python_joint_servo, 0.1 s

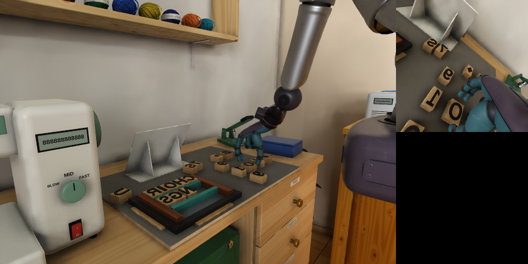R joints 31 44 5 119 -39 -21 13, 482 -147 809, 0 0 -100, 100 -2 0, 52, tips 15 13 124, 24 80 126, 6 80 126, -10 40 66, -21 39 60. Torso joints 685. Base. Camera 63 521 1062, 69 -70 -20, -72 -70 -1
arm.servo_j([0.549, 0.771, 0.079, 2.078, -0.681, -0.371, 0.226])
arm.gripper.move(0.052)
arm.move_thumb(0.015, 0.013, 0.124)
arm.move_index(0.024, 0.080, 0.126)
arm.move_middle(0.006, 0.080, 0.126)
arm.move_ring(-0.010, 0.040, 0.066)
arm.move_little(-0.021, 0.039, 0.060)
torso.move(0.685)
base.move(0.000, 0.000, 0.000)

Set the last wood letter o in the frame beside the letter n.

arm.servo_j([0.544, 0.815, 0.072, 2.062, -0.678, -0.394, 0.212])
arm.move_index(0.024, 0.081, 0.126)
arm.move_ring(-0.010, 0.040, 0.065)
